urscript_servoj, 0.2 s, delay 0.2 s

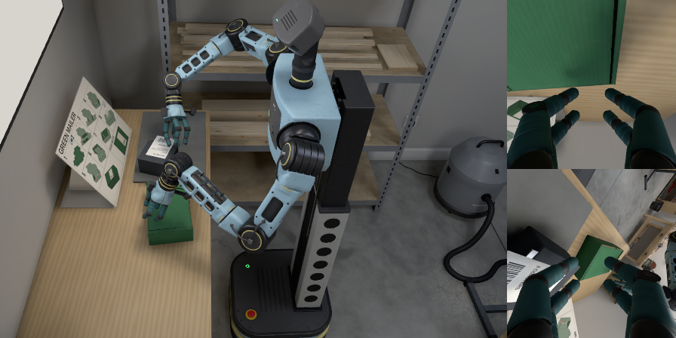R joints 70 67 -97 94 134 -56 -124, 429 -201 144, -7 74 -67, -55 53 65, 35, tips 19 -26 131, 19 26 131, -19 26 131, -19 -25 131. L joints 18 14 -34 108 7 -94 -54, 499 109 126, 42 0 -91, 0 100 0, 35, tips 18 26 131, 19 -25 131, -19 -25 131, -19 25 131. Torso joints 787. Base. Camera 320 1122 1324, -10 -70 -70, -100 7 6
servoj([1.2135, 1.1709, -1.6923, 1.6478, 2.3434, -0.9732, -2.1679]) # right
rq_move(175) # right
set_thumb([0.019, -0.026, 0.131]) # right
set_index([0.019, 0.026, 0.131]) # right
set_middle([-0.019, 0.026, 0.131]) # right
set_ring([-0.019, -0.025, 0.131]) # right
servoj([0.3144, 0.2443, -0.5913, 1.8879, 0.1300, -1.6462, -0.9343]) # left
rq_move(175) # left
set_thumb([0.018, 0.026, 0.131]) # left
set_index([0.019, -0.025, 0.131]) # left
set_middle([-0.019, -0.025, 0.131]) # left
set_ring([-0.019, 0.025, 0.131]) # left
set_torso([0.787])
set_base([0.000, 0.000, 0.0000])

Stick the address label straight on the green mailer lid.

servoj([1.0544, 1.2176, -1.6183, 1.4009, 2.6974, -1.1024, -2.2886]) # right
rq_move(174) # right
set_thumb([0.019, -0.025, 0.131]) # right
set_index([0.019, 0.026, 0.132]) # right
set_middle([-0.019, 0.026, 0.132]) # right
set_ring([-0.019, -0.026, 0.131]) # right
servoj([0.3149, 0.2441, -0.5915, 1.8871, 0.1303, -1.6463, -0.9346]) # left
rq_move(174) # left
set_middle([-0.019, -0.026, 0.131]) # left
set_base([0.000, 0.000, 0.0001])
